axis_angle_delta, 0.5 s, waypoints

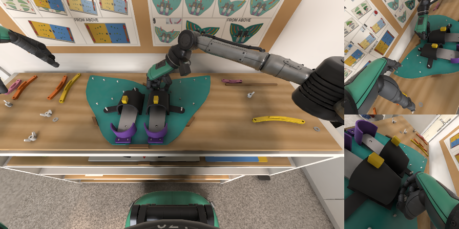R 542 53 16, 1 1 -100, 1 100 1, 0, tips 18 39 106, 20 51 107, 7 43 72, -10 40 64, -21 39 58. L 428 348 191, 0 0 -100, -85 53 0, 96, tips 15 12 123, 21 -106 124, 4 -106 125, -13 -107 122, -28 -104 102. Base. Head 0 43. Camera 172 0 387, 57 0 -82, 0 -100 0

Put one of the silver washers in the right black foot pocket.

right position: 0.0 0.0 -0.1; rotation: -0.91 0.27 0.31 0.1; gripper: 1.7; thumb: -0.2 -1.6 0.2; index: -0.3 1.9 0.0; middle: 0.0 0.0 0.3; ring: 0.0 0.0 0.2; little: 0.0 0.0 0.1
left position: 0.0 0.0 0.0
head: 0.0 -0.1
